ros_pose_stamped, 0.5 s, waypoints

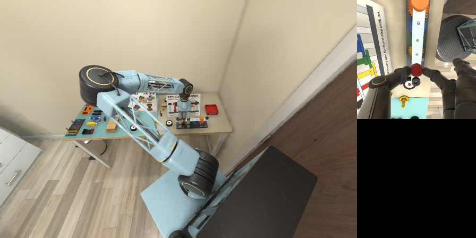R 461 -272 912, -4 3 -100, -80 60 5, 24, tips 0 -25 175, 30 97 176, 0 23 177, -30 102 174. Base. Camera 0 155 1635, 50 -41 -77, -63 -78 0
pose: {position: {x: 0.4608, y: -0.2718, z: 0.9117}, orientation: {x: 0.449, y: -0.893, z: -0.020, w: 0.012}}
gripper: {position: 0.0245}
thumb: {thumb_x: 0.0000, thumb_y: -0.0246, thumb_z: 0.1751}
index: {index_x: 0.0303, index_y: 0.0969, index_z: 0.1758}
middle: {middle_x: 0.0000, middle_y: 0.0232, middle_z: 0.1769}
ring: {ring_x: -0.0303, ring_y: 0.1017, ring_z: 0.1741}
base: {forward: 0.0000, left: 0.0000, turn_left: 0.000}

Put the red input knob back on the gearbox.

pose: {position: {x: 0.4609, y: -0.2715, z: 0.8992}, orientation: {x: 0.449, y: -0.893, z: -0.020, w: 0.012}}
gripper: {position: 0.0095}
thumb: {thumb_x: 0.0000, thumb_y: -0.0058, thumb_z: 0.1678}
index: {index_x: 0.0303, index_y: 0.0965, index_z: 0.1760}
middle: {middle_x: 0.0000, middle_y: -0.0058, middle_z: 0.1646}
ring: {ring_x: -0.0303, ring_y: 0.1076, ring_z: 0.1696}
